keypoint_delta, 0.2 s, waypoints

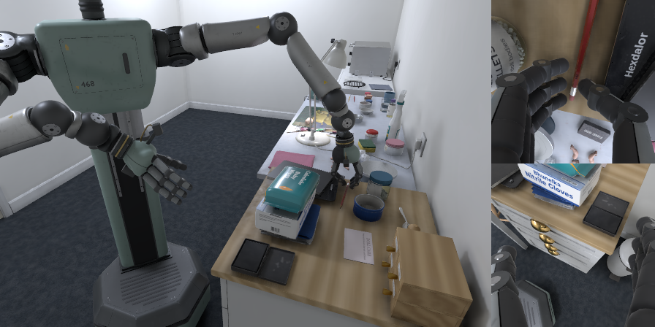R -165 403 661, 78 62 10, 18 -7 -98, 126, tips 0 -75 145, 23 74 147, 0 74 147, -23 74 147. L 367 583 929, 20 98 -8, -92 22 32, 12, tips 0 15 144, 23 -14 147, 0 -15 147, -23 -13 147. Camera 611, 0 48 88, 100 0 0

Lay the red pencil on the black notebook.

R501500500t500500500i500500500m500500500r500500500 L492502480495500501503499498t500502501i500499500m500499500r500498500
